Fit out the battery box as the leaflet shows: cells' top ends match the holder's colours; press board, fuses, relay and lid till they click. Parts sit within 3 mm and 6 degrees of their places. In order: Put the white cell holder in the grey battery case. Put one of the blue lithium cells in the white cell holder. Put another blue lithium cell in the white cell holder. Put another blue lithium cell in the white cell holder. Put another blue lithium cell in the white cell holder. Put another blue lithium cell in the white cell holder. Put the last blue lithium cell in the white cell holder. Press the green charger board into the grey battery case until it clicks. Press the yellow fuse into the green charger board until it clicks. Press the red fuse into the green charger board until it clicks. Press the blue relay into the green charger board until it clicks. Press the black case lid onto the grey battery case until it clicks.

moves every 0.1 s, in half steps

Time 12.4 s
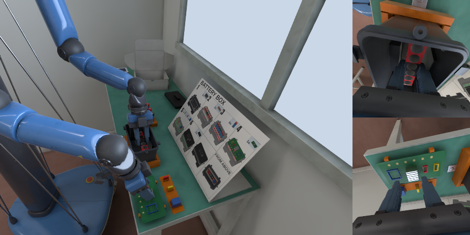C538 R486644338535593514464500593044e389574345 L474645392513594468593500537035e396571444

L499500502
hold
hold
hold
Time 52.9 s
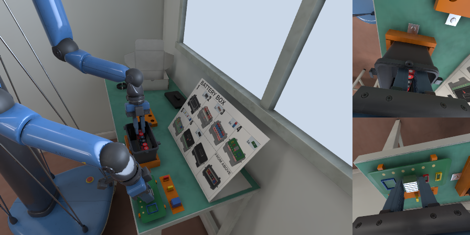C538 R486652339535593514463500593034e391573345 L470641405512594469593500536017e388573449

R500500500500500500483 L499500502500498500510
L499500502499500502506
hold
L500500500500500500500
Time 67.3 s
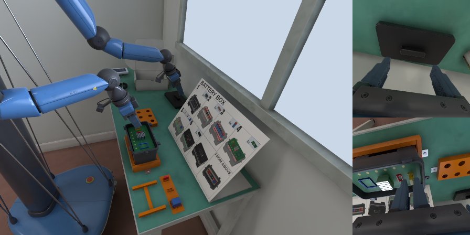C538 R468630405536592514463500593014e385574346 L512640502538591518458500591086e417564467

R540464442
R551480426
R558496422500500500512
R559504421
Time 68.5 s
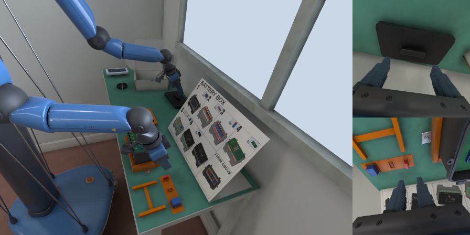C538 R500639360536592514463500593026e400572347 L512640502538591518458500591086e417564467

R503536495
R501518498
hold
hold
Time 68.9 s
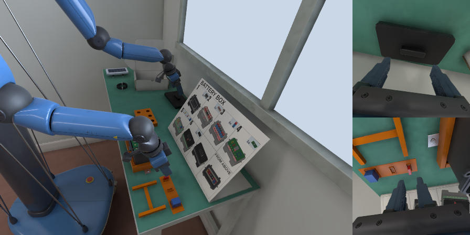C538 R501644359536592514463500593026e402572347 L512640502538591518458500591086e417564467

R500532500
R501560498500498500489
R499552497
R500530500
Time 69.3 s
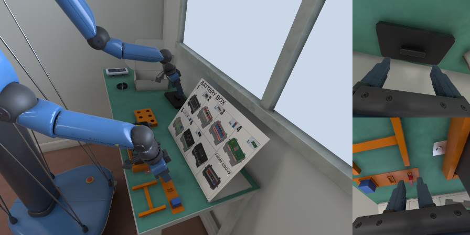C538 R501653358536592514462500593020e405571347 L512640502538591518458500591086e417564467

R497514501
R498504499
R498500499
R500498500500500500485
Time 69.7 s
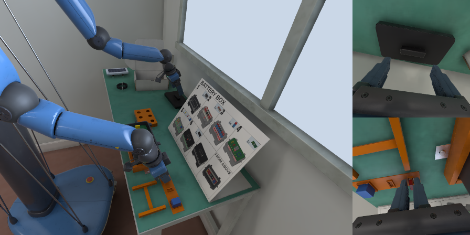C538 R501655358536592514462500593015e405571347 L512640502538591518458500591086e417564467

hold
hold
hold
R500496500
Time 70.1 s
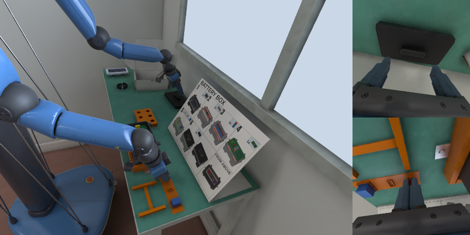C538 R501655358536592514462500593006e405571347 L512640502538591518458500591086e417564467

R500474500
R499448502
R494426506
R489412515
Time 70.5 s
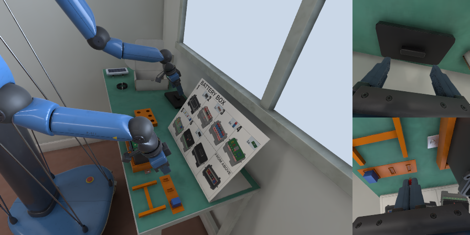C538 R500642359536592514463500593006e401572347 L512640502538591518458500591086e417564467

R475416532
R464430548
R454450561
R446468571
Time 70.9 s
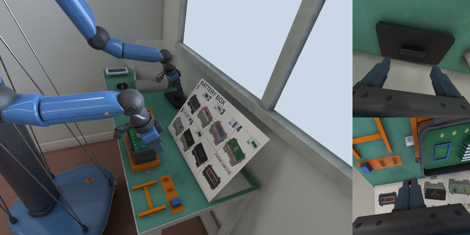C538 R491628371536592514463501593006e393573347 L512640502538591518458500591086e417564467

R442482575
R441492577502500501500
R442498578
R443500576
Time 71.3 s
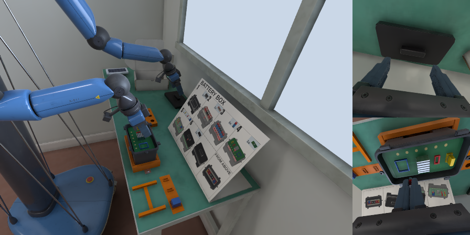C538 R479626388536592514463500593006e385574346 L512640502538591518458500591086e417564467

R448504567
R455510555
R472514537
R485516519
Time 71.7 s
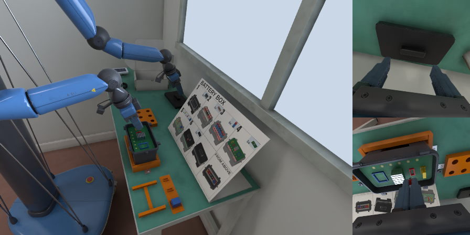C538 R470629399536592514463500593006e383574345 L512640502538591518458500591086e417564467

R493508508
R499502502
hold
hold
R500510500500502500500
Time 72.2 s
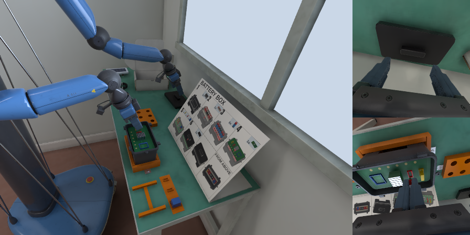C538 R470629399536592515463500593006e383574345 L512640502538591518458500591086e417564467

R500522500
R500522500
R500516500
R500512500
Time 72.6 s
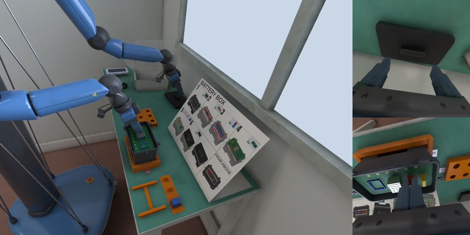C538 R470634399536592514464500593006e383574345 L512640502538591518458500591086e417564467

R500514500
R498532499
R498548499
R500524500
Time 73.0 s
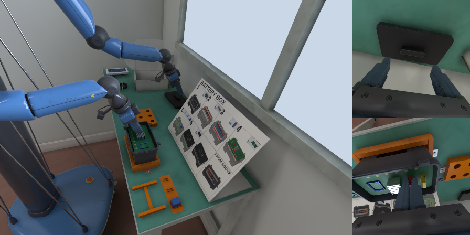C538 R470634399539591515464500593006e383573345 L511639502538591518458500591086e417563467

R500498500
R500492500
hold
hold
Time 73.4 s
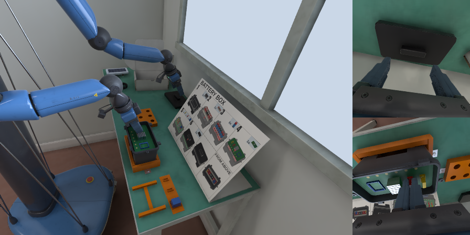C538 R470634399535593514463500593006e384574345 L513640503537591518458500591086e417564467

hold
hold
hold
R503502499
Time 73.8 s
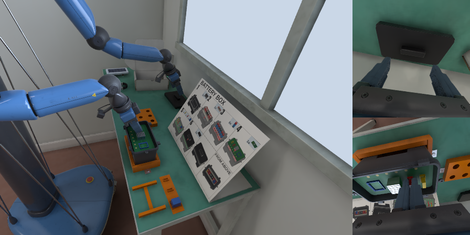C538 R470634399536592515463499593006e383574345 L512639502538591518458500591086e417564467

R500504500498500499510
R498502499498500499508
R498502499500500500500
hold
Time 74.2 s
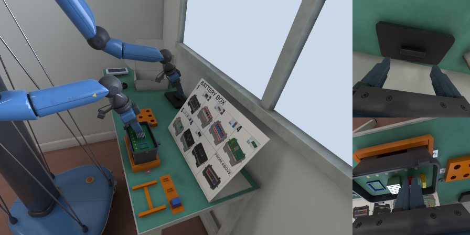C538 R470634399536592514463500593011e384574345 L512640502538591518458500591086e417564467

R500500500
hold
R500496500
R498480499
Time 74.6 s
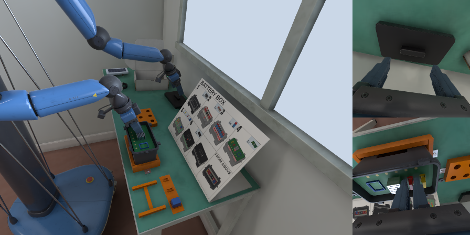C538 R470634399536592514463500593014e384574345 L512640502538591518458500591086e417564467

R501462494
R522468464
R547484430
R555496414
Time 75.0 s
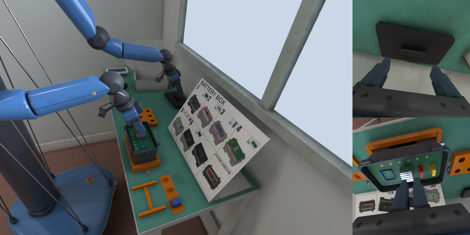C538 R475628391536592514463500593014e384574345 L512640502538591518458500591086e417564467

R556504412500500500528
R556508412
R556508412
R556508412
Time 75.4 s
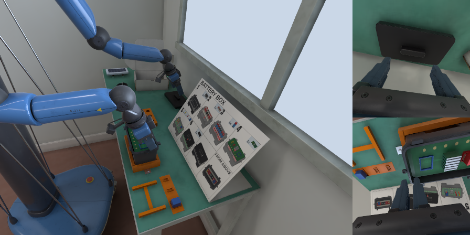C538 R488629372536592515463499593014e388574346 L512640502538591518458500591086e417564467

R555508411499500497500
R555510411
R556512412
R555518414
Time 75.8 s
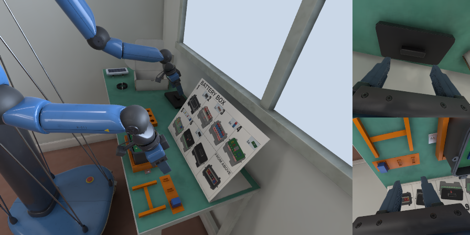C538 R500632352537592515463500593042e399573345 L512640502538591518458500591086e417564467

R552528419
R542544434
R529554452
R516548472
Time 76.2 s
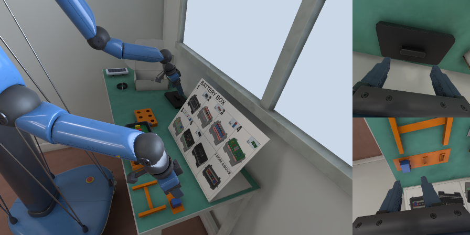C538 R510641337537592515463500593042e411570341 L512640502538591518458500591086e417564467

R506534490
R501518498
hold
hold
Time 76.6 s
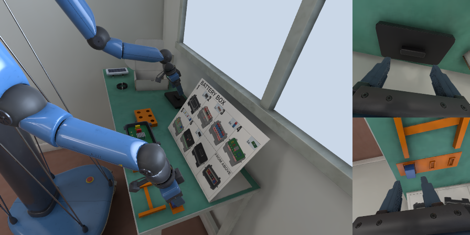C538 R511646335537592515463500593042e414569340 L512640502538591518458500591086e417564467

hold
hold
R497522501
R496544500500500500488
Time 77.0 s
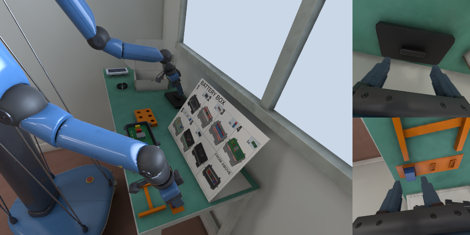C538 R510650335537592515463500593042e414569340 L512640502538591518458500591086e417564467

R496540500
R498528499
R500514500
R500502500
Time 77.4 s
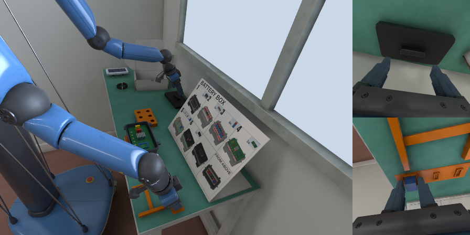C538 R510655335537592515463500593030e417568340 L512640502538591518458500591086e417564467

hold
R498500499500500500483
hold
R500500500
hold
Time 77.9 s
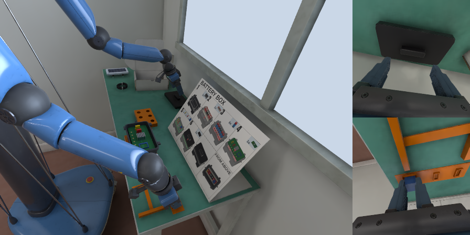C538 R510655335537592515463500593021e417568340 L512640502538591518458500591086e417564467

R500490500
R500472500
R489456515
R470448541
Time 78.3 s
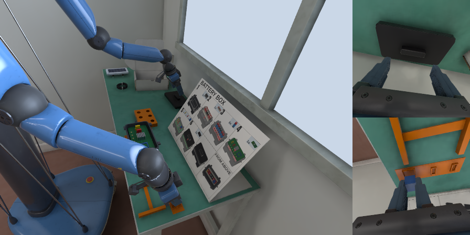C538 R509649336537592514463500593021e413569341 L512640502538591518458500591086e417564467

R457446560
R450448568
R449454570
R448456572
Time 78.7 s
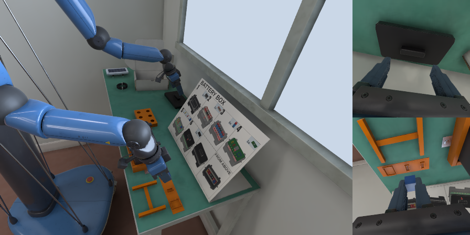C538 R499638351537592514463500593021e398573345 L512640502538591518458500591086e417564467

R448456572
R448458572
R448460572
R447462573
